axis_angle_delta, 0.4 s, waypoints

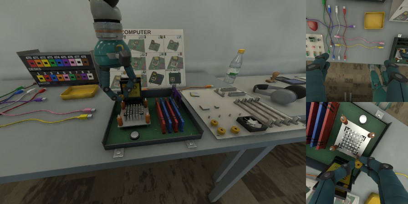R 485 44 82, 1 0 -100, -49 87 -1, 8, tips 0 -12 145, 12 12 146, -12 13 146. L 511 372 313, 0 1 -100, 0 -100 -1, 126, tips 0 75 145, 12 -74 147, -12 -74 147. Base. Head -8 33. Camera 196 -13 235, 83 -12 -54, -14 -99 0

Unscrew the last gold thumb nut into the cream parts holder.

right position: -1.7 -4.8 2.0; rotation: 0.45 -0.14 -0.88 0.4; gripper: 0.0; thumb: 0.0 1.5 -0.8; index: 0.0 -1.2 -0.5; middle: 0.0 -1.2 -0.5
left position: 0.0 0.0 0.0
base: 0.0 0.0 0.0
head: 0.5 -0.4
